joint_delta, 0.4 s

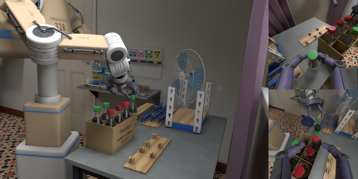R joints 46 41 -47 81 -71 14 115, 403 -157 243, 0 79 -62, 100 0 0, 48, tips 0 -33 146, 0 32 146. L joints 30 26 -48 90 -43 -22 130, 434 44 179, 35 -68 -65, -89 -46 0, 23, tips 0 19 145, 0 -21 146. Torso joints 662. Base. Camera 498 -1084 471, -5 97 -22, 100 6 5

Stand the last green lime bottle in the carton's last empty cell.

R547565427445502603443501i500500500 L559519535615382453654485t500479491i500531486 B500500500
